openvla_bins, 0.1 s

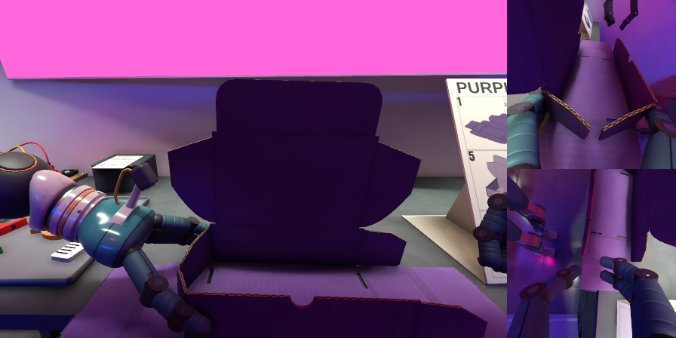R 241 94 221, -47 80 38, -13 -48 87, 27, tips 0 -24 145, 12 20 146, -12 20 146. L -51 122 299, 89 44 12, 2 22 -97, 126, tips 0 81 141, 12 -63 149, -12 -66 147. Base. Head 0 17. Camera 245, 0 -96 -30

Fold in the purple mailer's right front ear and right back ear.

126 136 129 127 132 132 40 128 119 131 128 136 131 128 135 131 128 128 128 128 128 128 229 128 128 128 128 128 128 128 128 128 128 128 128 128 128
